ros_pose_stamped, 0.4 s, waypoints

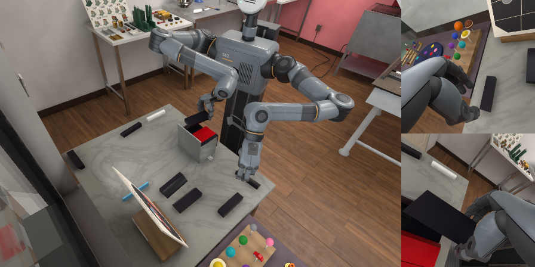R 348 -31 153, 2 4 -100, -42 -91 -5, 51, tips 17 13 124, 27 80 125, 6 81 124, -14 43 56. L 585 260 178, -9 -10 -99, -88 -47 12, 35, tips 16 -21 124, 26 -73 124, 6 -72 125, -13 -41 67. Base. Camera 1123 376 854, -63 -35 -69, -53 85 6
right_pose: {position: {x: 0.3481, y: -0.0314, z: 0.1532}, orientation: {x: -0.976, y: 0.216, z: -0.004, w: 0.024}}
right_gripper: {position: 0.0515}
right_thumb: {thumb_x: 0.0169, thumb_y: 0.0125, thumb_z: 0.1236}
right_index: {index_x: 0.0266, index_y: 0.0804, index_z: 0.1245}
right_middle: {middle_x: 0.0056, middle_y: 0.0805, middle_z: 0.1243}
right_ring: {ring_x: -0.0136, ring_y: 0.0427, ring_z: 0.0563}
left_pose: {position: {x: 0.5847, y: 0.2599, z: 0.1784}, orientation: {x: 0.856, y: -0.512, z: -0.011, w: 0.066}}
left_gripper: {position: 0.0350}
left_thumb: {thumb_x: 0.0162, thumb_y: -0.0211, thumb_z: 0.1237}
left_index: {index_x: 0.0259, index_y: -0.0727, index_z: 0.1244}
left_middle: {middle_x: 0.0056, middle_y: -0.0724, middle_z: 0.1246}
left_ring: {ring_x: -0.0131, ring_y: -0.0405, ring_z: 0.0665}
base: {forward: 0.0000, left: 0.0000, turn_left: 0.000}

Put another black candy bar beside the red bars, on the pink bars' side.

right_pose: {position: {x: 0.3482, y: -0.0306, z: 0.1499}, orientation: {x: -0.991, y: 0.134, z: -0.006, w: 0.023}}
right_gripper: {position: 0.0364}
right_thumb: {thumb_x: 0.0201, thumb_y: 0.0436, thumb_z: 0.1174}
right_index: {index_x: 0.0257, index_y: 0.0640, index_z: 0.1217}
right_middle: {middle_x: 0.0056, middle_y: 0.0643, middle_z: 0.1204}
right_ring: {ring_x: -0.0134, ring_y: 0.0428, ring_z: 0.0564}
left_pose: {position: {x: 0.5847, y: 0.2593, z: 0.1779}, orientation: {x: 0.856, y: -0.513, z: -0.010, w: 0.064}}
left_thumb: {thumb_x: 0.0163, thumb_y: -0.0211, thumb_z: 0.1237}
left_index: {index_x: 0.0258, index_y: -0.0728, index_z: 0.1243}
left_middle: {middle_x: 0.0056, middle_y: -0.0729, middle_z: 0.1246}
left_ring: {ring_x: -0.0133, ring_y: -0.0404, ring_z: 0.0660}
